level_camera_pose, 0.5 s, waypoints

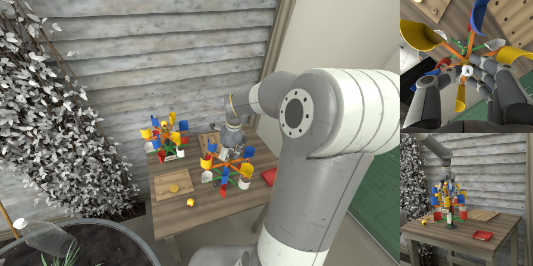R 132 603 501, 0 100 0, 58 0 82, 23, tips 0 -22 175, 30 14 176, 0 24 178, -30 15 176. Base. Camera 841, 0 68 74, 100 0 0
R533651375500600500558500582023t500500500i500500500m500500500r500500500 B500500500

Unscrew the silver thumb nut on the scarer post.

R533651376500600500464500593010t500503499i500504502m500493498r500503501 B501500500
